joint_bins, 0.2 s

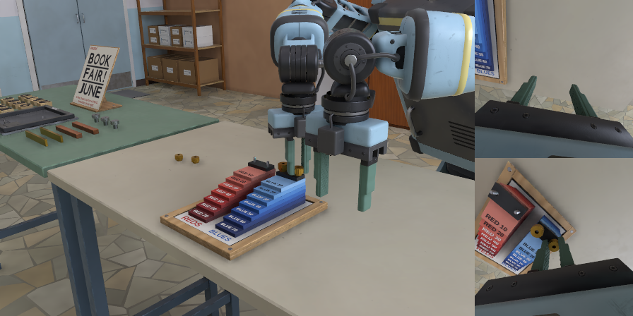R joints 133 -12 -123 58 -54 72 162, 542 80 93, 0 -1 -100, -97 23 0, 18. L joints 124 42 -98 75 97 -90 52, 600 311 136, 1 -1 -100, -33 94 -1, 66. Torso joints 425. Base. Camera 994 852 434, -36 -87 -33, -92 40 -5

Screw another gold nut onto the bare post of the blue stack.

127 129 131 128 125 129 110 1 128 128 128 128 128 128 128 153 128 128 128 128
